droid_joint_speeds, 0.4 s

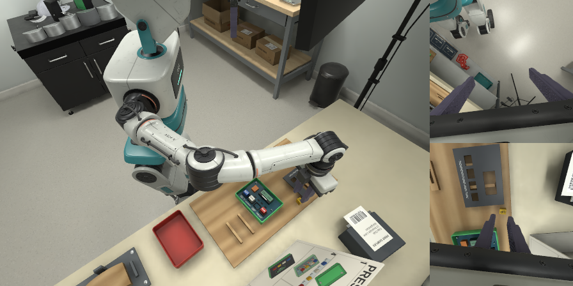R joints 103 43 -106 62 -78 89 -8, 574 -367 941, -1 0 -100, 43 -90 0, 28. L joints -9 138 39 101 -38 98 -143, 347 271 1195, 0 0 -100, 0 100 0, 128. Torso joints 336. Base. Camera 342 -722 1662, -7 62 -78, 100 5 -5

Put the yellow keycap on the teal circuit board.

[-0.09, -0.05, 0.00, -0.08, -0.01, -0.07, -0.16, 0.78, 0.00, 0.00, 0.00, 0.00, 0.00, 0.00, 0.00, 0.00, 0.000, 0.000, 0.000, 0.000]
